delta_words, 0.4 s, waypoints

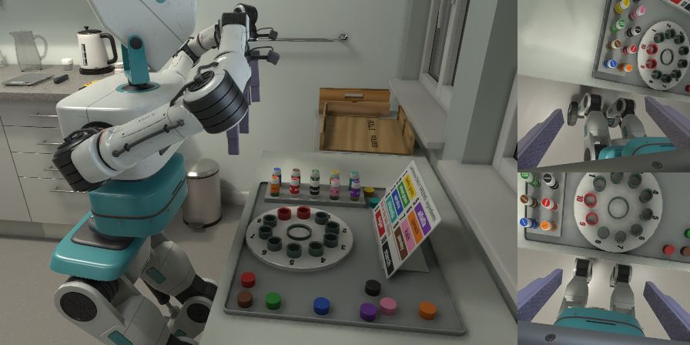R -53 371 946, 0 100 0, -14 0 -99, 128. L -30 367 1266, 5 94 -35, 22 -35 -91, 128. Base. Camera 642, -1 44 90, 100 1 0

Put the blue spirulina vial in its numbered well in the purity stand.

R right 0 tipaway 0 L right 62 down 80 near 102 tipaway 10 cw 11 tipleft 4 B500500500
